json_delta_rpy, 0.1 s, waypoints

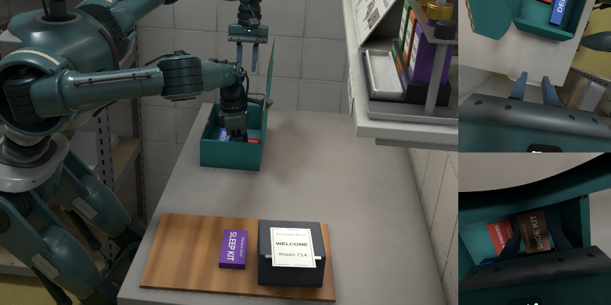R 458 70 821, 20 -1 -98, 0 -100 1, 57. L 430 350 946, 0 -18 -98, -100 -1 0, 30. Base. Camera 586 -1295 1555, -11 87 -48, 99 13 2

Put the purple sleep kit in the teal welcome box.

{"right": {"position": {"x": 0.2, "y": -3.7, "z": 50.7}, "rotation": {"roll": 0.3, "pitch": -0.4, "yaw": 0.4}}, "left": {"position": {"x": 0.1, "y": 0.3, "z": -0.2}, "rotation": {"roll": -0.1, "pitch": 0.2, "yaw": 0.3}}, "base": {"forward": 0.4, "left": 0.3, "turn_left": 0.0}}
